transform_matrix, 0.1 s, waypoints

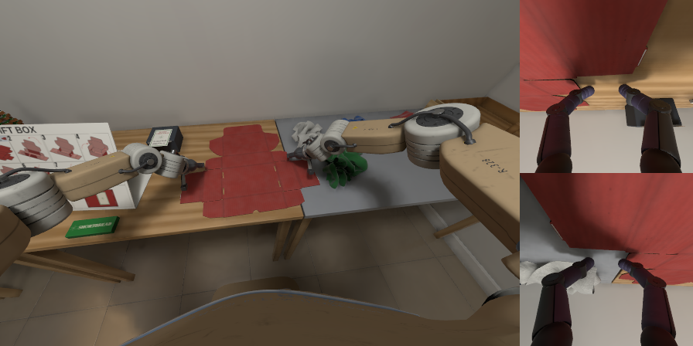R 625 -243 821, 63 2 -77, -4 100 0, 36, tips 0 -27 146, 0 26 146. L 610 214 822, 64 3 -77, -4 100 0, 36, tips 0 27 146, 0 -26 146. Base. Head -7 51. Camera 98 -9 1374, 63 -8 -78, -12 -99 0
right matrix: -0.772 -0.035 0.635 0.625 -0.027 0.999 0.022 -0.243 -0.635 0.000 -0.772 0.821; gripper: 0.036; thumb: 0.000 -0.027 0.146; index: 0.000 0.026 0.146
left matrix: -0.767 -0.044 0.640 0.610 -0.033 0.999 0.029 0.214 -0.641 0.001 -0.768 0.822; gripper: 0.036; thumb: 0.000 0.027 0.146; index: 0.000 -0.026 0.146
base: 0.000 0.000 0.000
head: -0.123 0.884

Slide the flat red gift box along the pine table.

right matrix: -0.771 -0.035 0.636 0.549 -0.027 0.999 0.022 -0.233 -0.637 0.000 -0.771 0.814; index: 0.000 0.026 0.147
left matrix: -0.766 -0.042 0.641 0.538 -0.031 0.999 0.028 0.219 -0.642 0.002 -0.767 0.815
base: 0.000 -0.001 0.000
